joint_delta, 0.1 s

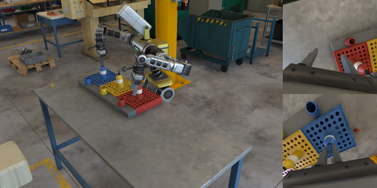R joints 110 39 -94 116 -73 90 -106, 366 -119 168, 0 0 -100, 4 -100 0, 17. L joints 93 102 -69 110 -81 97 -3, 323 485 201, 25 -5 -97, -21 -98 0, 75. Torso joints 373. Base. Camera 757 1774 904, -31 -82 -47, -93 37 -4

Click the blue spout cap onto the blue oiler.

R503499504498504504499493 B500500500
